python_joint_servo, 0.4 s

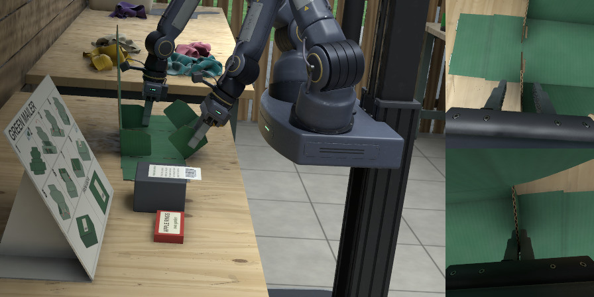R joints -12 50 -15 104 -24 22 23, 485 -183 33, 12 0 -99, -1 -100 0, 2. L joints -71 66 -44 136 -13 -21 57, 372 66 59, 50 0 -86, 0 -100 0, 44. Torso joints 533. Base. Camera 566 1884 637, -14 -94 -31, -99 12 9
right.servo_j([-0.207, 0.864, -0.268, 1.822, -0.413, 0.386, 0.403])
right.gripper.move(0.002)
left.servo_j([-1.234, 1.144, -0.775, 2.374, -0.220, -0.359, 1.002])
left.gripper.move(0.044)
torso.move(0.533)
base.move(0.000, 0.000, 0.000)

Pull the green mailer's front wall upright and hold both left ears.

right.servo_j([-0.196, 0.874, -0.260, 1.812, -0.409, 0.398, 0.397])
right.gripper.move(0.000)
left.servo_j([-1.009, 1.207, -0.720, 2.172, -0.299, -0.316, 0.964])
left.gripper.move(0.041)
